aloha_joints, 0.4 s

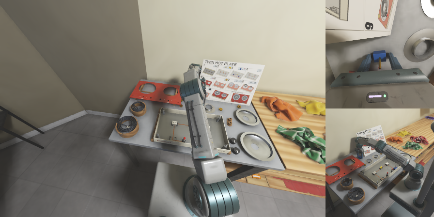R joints -20 63 -35 52 33 73 71, 741 67 22, -1 1 -100, -99 -17 0, 52. Torso joints 424. Base. Camera 1 164 633, 65 11 -75, 17 -99 0
[-0.342, 1.099, -0.613, 0.911, 0.576, 1.277, 1.242, 0.47, 0.424, 0.000, 0.000, 0.000]

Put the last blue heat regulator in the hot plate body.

[-0.342, 1.100, -0.613, 0.909, 0.576, 1.277, 1.243, 0.25, 0.424, 0.000, 0.000, 0.000]
